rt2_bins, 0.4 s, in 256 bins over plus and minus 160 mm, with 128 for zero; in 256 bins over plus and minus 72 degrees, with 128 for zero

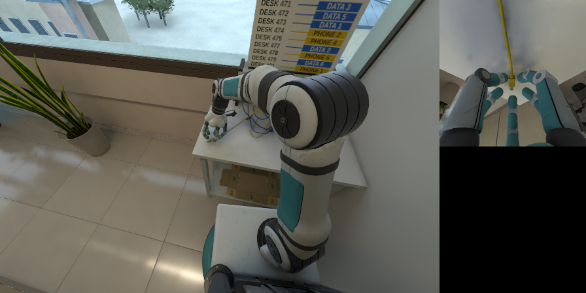R 494 276 39, -14 18 -97, -93 31 19, 38, tips 0 -27 147, 26 -8 147, 16 21 147, -16 22 147, -26 -9 147. Base. Camera 15 195 616, 58 5 -81, 9 -100 0

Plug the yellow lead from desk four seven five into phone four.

0 129 128 111 128 128 128 194 128 128 128 128 128 128 128 128 128 128 128 128 128 128 128 128 128 128
